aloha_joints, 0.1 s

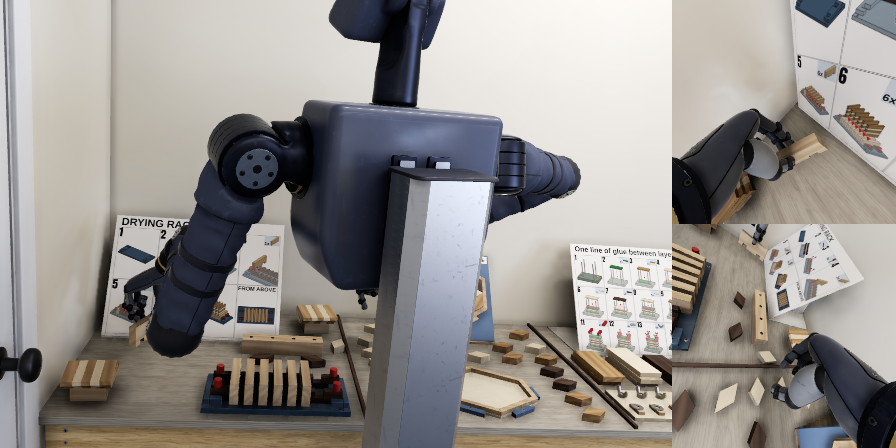R joints 79 66 -119 128 29 -33 49, 389 -186 992, 0 0 -100, 73 68 0, 15, tips 15 26 124, 15 68 126, 6 43 74, -10 40 66, -21 39 59. L joints 13 15 -13 98 -17 -93 67, 523 316 946, 0 0 -100, -54 -84 0, 12, tips 14 -32 124, 25 -57 126, 6 -59 125, -10 -40 63, -21 -39 57. Torso joints 877. Base. Camera -812 469 1491, 89 -40 -22, -39 -92 9
[0.224, 0.270, -0.226, 1.709, -0.290, -1.626, 1.162, 0.12, 0.014, -0.032, 0.124, 0.025, -0.057, 0.126, 0.006, -0.059, 0.125, -0.010, -0.040, 0.063, -0.021, -0.039, 0.057, 1.374, 1.144, -2.085, 2.226, 0.504, -0.580, 0.857, 0.16, 0.015, 0.026, 0.124, 0.015, 0.068, 0.126, 0.006, 0.043, 0.074, -0.010, 0.040, 0.066, -0.021, 0.039, 0.059, 0.877, 0.000, 0.000, 0.000]

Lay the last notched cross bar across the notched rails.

[0.185, 0.342, -0.276, 1.858, -0.167, -1.597, 1.004, 0.00, 0.017, -0.051, 0.119, 0.022, -0.047, 0.122, 0.006, -0.051, 0.122, -0.010, -0.040, 0.060, -0.020, -0.039, 0.056, 1.373, 1.144, -2.085, 2.226, 0.503, -0.580, 0.857, 0.16, 0.015, 0.026, 0.124, 0.015, 0.068, 0.125, 0.006, 0.043, 0.074, -0.010, 0.040, 0.066, -0.021, 0.039, 0.059, 0.877, 0.000, 0.000, 0.000]
